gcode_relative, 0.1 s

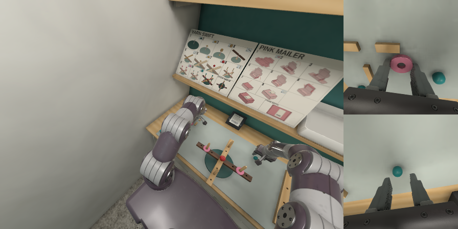R 609 -148 66, 30 1 -95, -1 100 1, 38. L 549 360 25, 5 29 -95, -99 15 -1, 43. Base. Camera 0 55 813, 47 46 -75, 70 -72 0

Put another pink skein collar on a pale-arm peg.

T2 G91 G1 X-0.3 Y-5.0 Z5.9 A0.0 B0.1 C-1.0 S32.9
